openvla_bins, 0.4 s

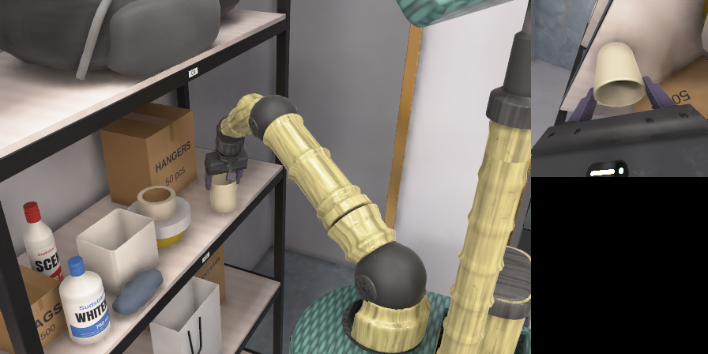R -125 16 1513, -17 62 77, -91 19 -36, 78. Camera 1887, 0 -88 -48

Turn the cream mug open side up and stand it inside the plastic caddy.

128 89 99 138 97 125 159
